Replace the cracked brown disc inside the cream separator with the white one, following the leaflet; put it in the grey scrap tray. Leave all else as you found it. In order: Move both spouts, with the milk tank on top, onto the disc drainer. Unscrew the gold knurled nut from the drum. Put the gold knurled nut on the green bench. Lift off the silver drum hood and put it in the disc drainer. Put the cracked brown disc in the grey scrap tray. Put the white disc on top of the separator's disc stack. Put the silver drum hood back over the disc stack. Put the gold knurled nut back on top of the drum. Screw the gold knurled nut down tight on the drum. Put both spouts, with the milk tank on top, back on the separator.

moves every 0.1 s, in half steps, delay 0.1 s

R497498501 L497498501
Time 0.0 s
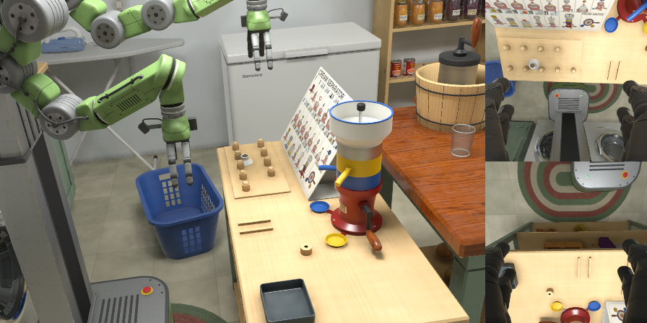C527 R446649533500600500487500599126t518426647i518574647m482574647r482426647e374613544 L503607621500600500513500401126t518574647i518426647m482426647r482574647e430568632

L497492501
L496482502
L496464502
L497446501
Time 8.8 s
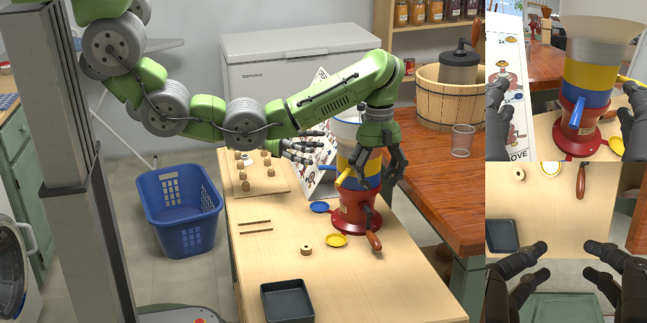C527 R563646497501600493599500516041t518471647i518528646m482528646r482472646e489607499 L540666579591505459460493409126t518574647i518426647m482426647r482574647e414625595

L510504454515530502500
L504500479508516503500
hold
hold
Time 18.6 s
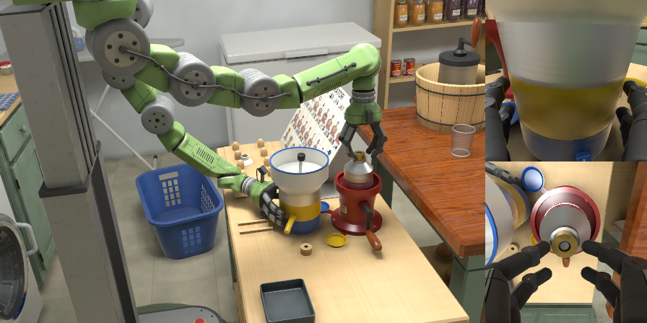C527 R567659553500600493599500513032t518476647i518524646m482524646r482476646e496600526 L520702561578510438438500422126t518574647i518426647m482426647r482573647e422636595

Rt500521492i500470488m500470488r500530488 L467480529499510497500
R498498499t500532484i500457476m500458476r500542476 L466476538499512497500
Rt500533482i500456473m500466478r500534478 L468472543500516500500
Rt500534482i500456474m500474484r500526484 L470470552500522500500
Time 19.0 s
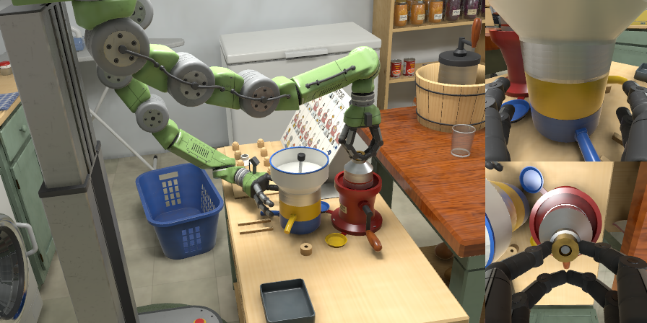C527 R567659553501600493599500513024t519480645i518520645m482505639r482495639e496600526 L513697570572510431431500428126t518574647i518426647m482426647r482573647e418634596

R499496497500496500500t500527488i500464482m500481491r500519491 L472468556500524500500
R501496498500482500500t500521492i500471488m500489496r500511496 L478476545500520500500
R503498499500464500500t500514496i500479493m500496500r500504500 L486484529500516500500
R504498500500442500500t500513496i500480493m500497499r500503499 L493490512
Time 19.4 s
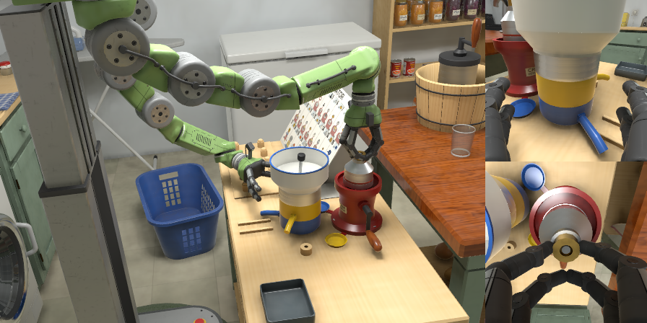C527 R568659553501600493597500523025t519480646i518521646m482506641r482495641e496599526 L508692579562510422422500437126t518574647i518426647m482426647r482573647e421633598

R505498503500424500500i500481494m500498499r500502499
R507498507500406500500m500497498r500503498 L498498499
R509498508500392500500t500516494i500479492m500495497r500505497 Le510496506
R507498511501386498500t499517494i500477491m500493497r500507497
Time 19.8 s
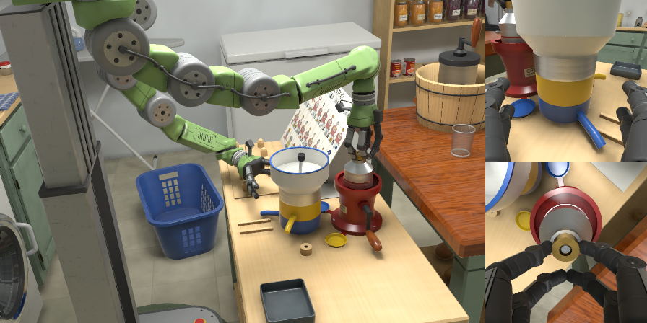C527 R570659555505600496556501583026t519479646i518521646m482506641r482494641e496598526 L507691580560510421420500439126t518574647i518426647m482426647r482573647e422632599

R503498514501386498500t499519493i500475490m500491496r500509496
R500498514500384500500t499520492i500472488m500489495r500511495
R496498514500384500500t500522491i500471487m500487493r500513493
R494498513500384500500t500521491m500488494r500512494
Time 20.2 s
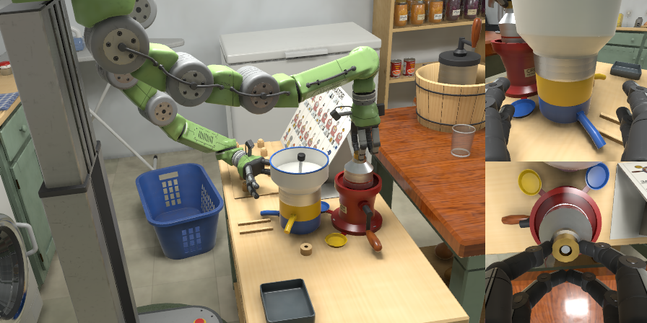C527 R571659558507600501472500596025t518479646i518520646m482506641r482494641e496598526 L507691580560510421421500439126t518574647i518426647m482426647r482573647e423632599

R490498512500386500500t500520492i500472488m500489495r500511495
R486498510502386501500i500473488m500490495r500510495
R484498506502384501500
R483500504500384500500t500519492i500474489m500491495r500509495
